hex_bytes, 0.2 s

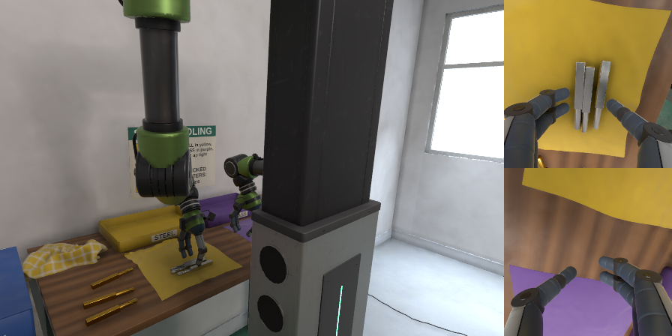R -15 442 1007, -16 98 8, -87 -18 47, 30, tips 0 -24 145, 12 23 147, -12 23 146. L -166 468 852, 0 100 0, 66 0 -75, 50, tips 0 34 145, 12 -33 146, -12 -33 147. Base. Camera 1344, 1 21 98, 100 -4 0

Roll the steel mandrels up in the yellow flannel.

800800800800800800C228008008008008008008008008007DC8107C084381987B9B0800800800800800800800800800800800800
